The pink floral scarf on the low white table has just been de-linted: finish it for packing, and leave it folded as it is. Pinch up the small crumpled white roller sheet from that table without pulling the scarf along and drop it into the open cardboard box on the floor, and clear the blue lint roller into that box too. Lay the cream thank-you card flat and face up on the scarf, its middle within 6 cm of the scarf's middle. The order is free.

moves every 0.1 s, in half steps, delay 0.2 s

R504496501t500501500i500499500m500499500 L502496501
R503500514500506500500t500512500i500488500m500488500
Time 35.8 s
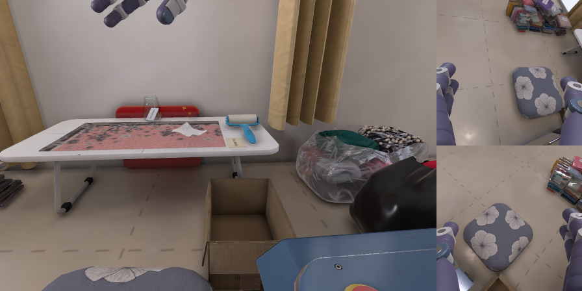C521 R474485330443565450428489568126t500425646i512574647m488574647e518369381 L473485200430564533520473594126t500575645i512426647m488426647e519367170

R500504529500514500500
R499510545500524500500t500510499i500490499m500490499
R498512554497530501500t500507499i500490499m500490499
R498514561497534501500t500506500i500489500m500489500
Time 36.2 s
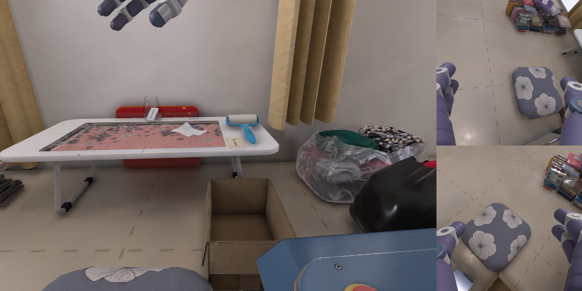C521 R474487335439565456435490575107t500437646i512561647m488561647e520371384 L473485200430564533520473594126t500575645i512426647m488426647e519367170

R496512567500536500500t500506500i500488500m500488500
R499512571501536498500t500506500i500488500m500488500
R500512569499536497500t500507500i500488500m500488500
R500512572498536499500t500508500i500488500m500488500
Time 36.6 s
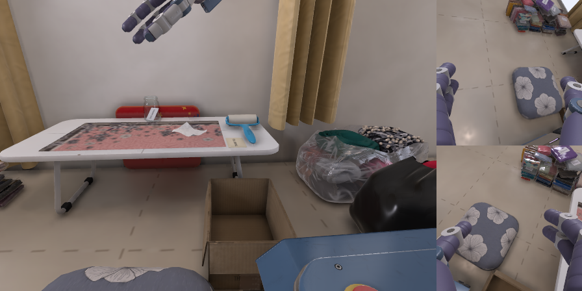C521 R472490349429565472456491589085t500445646i512547647m488547647e523374387 L473485200430564533520473594126t500575645i512426647m488426647e519367170

R502512573499536497500t500509500i500488500m500488500
R503510576499536497500t500509500i500488500m500488500
R503510576499536497500t500509500i500488500m500488500
R502510580499536497500t500509500i500495500m500495500
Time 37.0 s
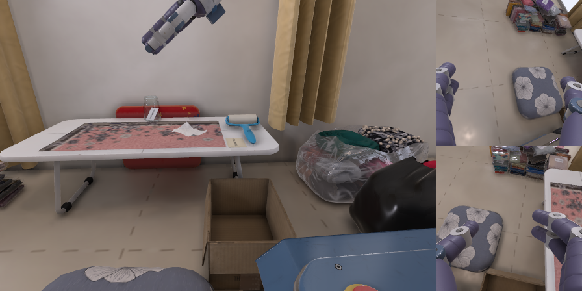C521 R472494365425566490481493598061t500455646i512533647m488533647e526377390 L473485200430564533520473594126t500575645i512426647m488426647e519367170

R505510580498536496500t500512500i500495500m500495500
R505510583499536494500t500512500
R506510585499536494500t500502500i500499500m500499500
R508512586497536493500t500509498i500491498m500491498
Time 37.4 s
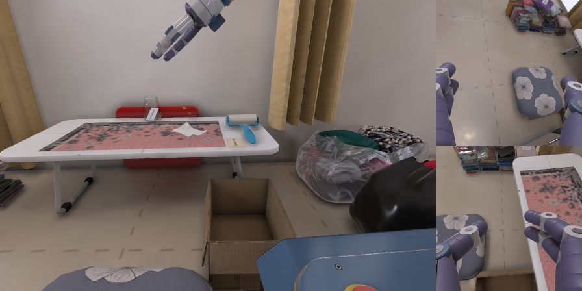C521 R472497383427568509508495600040t500468646i512526647m488526647e529378392 L473485200430564533520473594126t500575645i512426647m488426647e519367170

R508512589497536493500t500505500i500499500m500499500
R509510588497536493500t500512497i500493498m500493498
R511510589496536492500t500501501i500503501m500503501
R513510590494536491500
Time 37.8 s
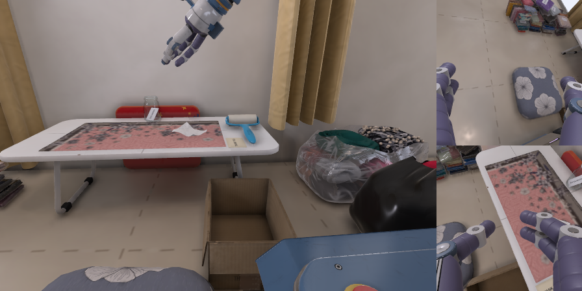C521 R474501404436572527536497593025t500478644i512520645m488520645e530379393 L473485200430564533520473594126t500575645i512426647m488426647e519367170

R513510590494534491500
R514508591494534491500
R514508591492534490500t500499500
R514506581492530490500
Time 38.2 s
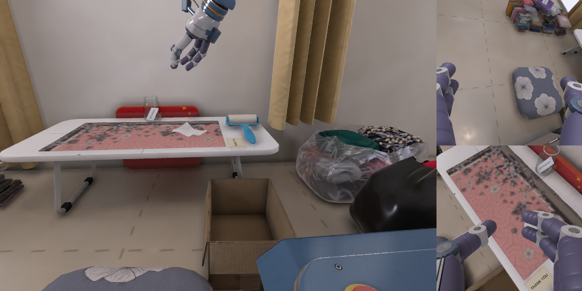C521 R476504421447577536556499583032t500475646i512524647m488524647e531381393 L473485200430564533520473594126t500575645i512426647m488426647e519367170

R513504571492526490500
R511500548494520494500
hold
hold
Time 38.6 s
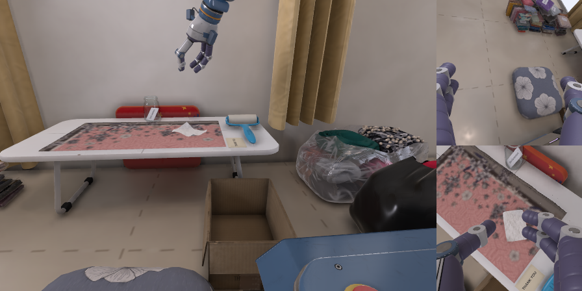C521 R478506436459582540570500571032t500474646i512524647m488524647e530383392 L473485200430564533520473594126t500575645i512426647m488426647e519367170

hold
hold
hold
R508494503
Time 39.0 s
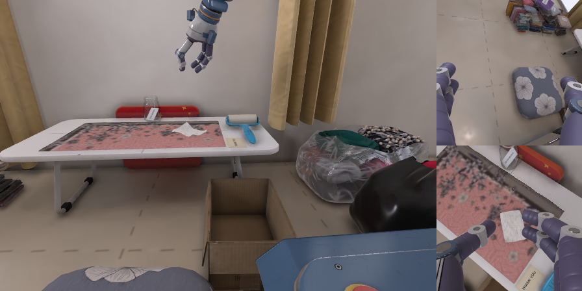C521 R478506436460582541571500570032t500474646i512524647m488524647e529383392 L473485200430564533520473594126t500575645i512426647m488426647e519367170

hold
hold
hold
R503498502 L504502498
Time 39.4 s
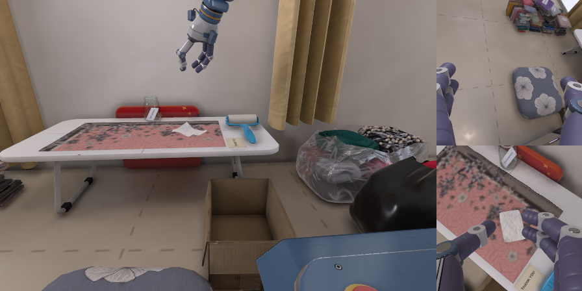C521 R479506436460582541571500570032t500474646i512524647m488524647e530383393 L473485200430564533520473594126t500575645i512426647m488426647e519367170

R503508502e476524482 L504512498e486526517
R503522499e478538483 L504526501e486540517
R503536499e476552482 L504538501e486552517
R503546502e470562476 L503548499e484560521
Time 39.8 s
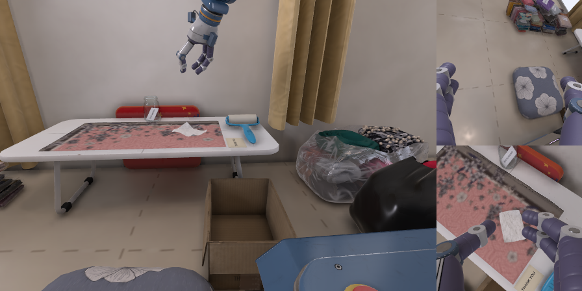C521 R479509436460582541571500570032t500474646i512524647m488524647e529386392 L473488200430564533520473594126t500575645i512426647m488426647e519371170

R503548502e469564475 L503550499e483562522
R503542499e474558478 L503544499e485556519
R503538499e478554483 L503540499e487552516
R503538499e478554483 L503540499e487554516
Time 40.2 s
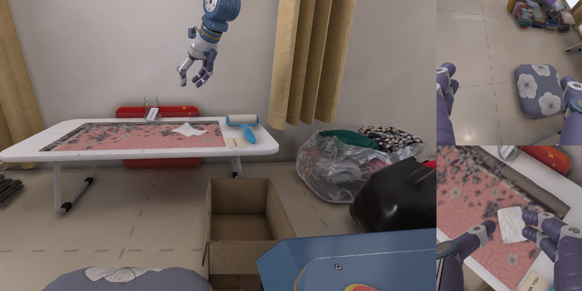C521 R479520436460582541571500570032t500474646i512524647m488524647e528397391 L473499200430564533520473594126t500575645i512426647m488426647e518381170

R504538501e479556484 L503542499e487554516
R504536501e481554485 L503540499e489552517
R503534502e479552484 L503538499e489550517
R503536499e478554483 L503538499e487550516
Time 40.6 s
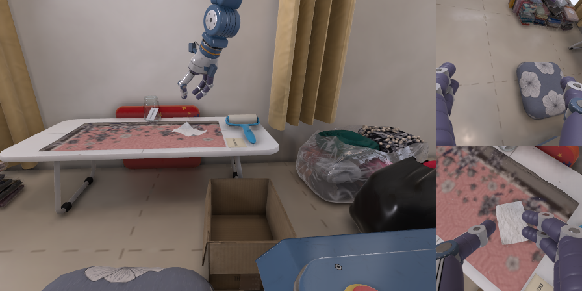C521 R479529436460582541571500570032t500474646i512524647m488524647e528406391 L473508200430564533520473594126t500575645i512426647m488426647e518390170

R503536499e479552484 L503536499e490550515
R503536499e481552485 L503538499e490550515
R503528502e488546490 L503530499e492544512
R503516502e490534493 L503520499e493534510
